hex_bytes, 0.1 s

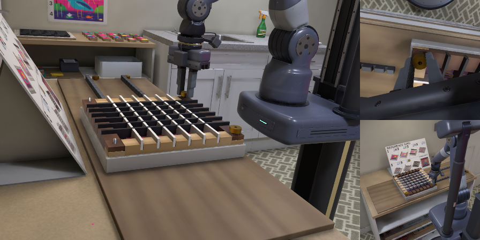R 38 247 928, 0 100 0, 76 0 -66, 23. Base. Camera 329, 3 34 94, 100 -9 0

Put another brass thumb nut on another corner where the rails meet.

8008008007FF7F9884FFF800800800
